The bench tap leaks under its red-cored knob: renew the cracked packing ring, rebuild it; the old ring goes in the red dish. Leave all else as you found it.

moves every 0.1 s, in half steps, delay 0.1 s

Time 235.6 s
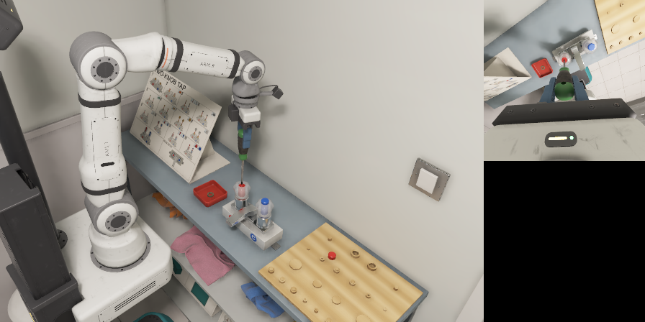C538 R506678501499600500532500405031e429596457

R498504499498628499500
R498504499500628500500
R500504500500628500500
R500504500500628500500
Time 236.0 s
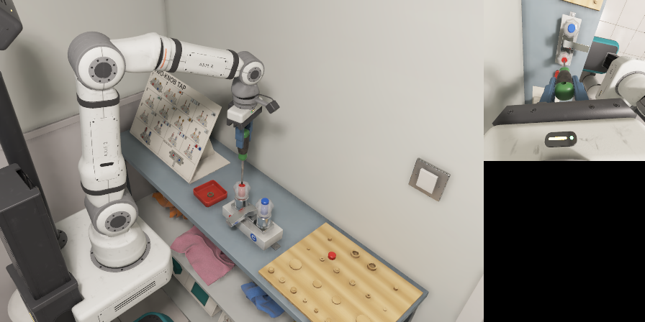C538 R506678501499600501438501422031e428596456

R499504502498628499500
R499504502498628499500
R500504500500628500500
R500504500500628500500
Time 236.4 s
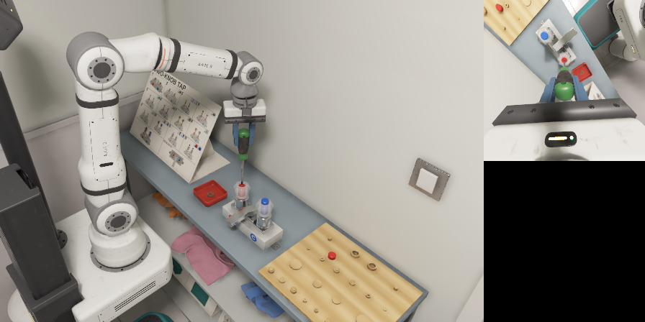C538 R506678501500600501401501487031e428596456

R500504500500620500500
R501504503498580499500
hold
R500504500
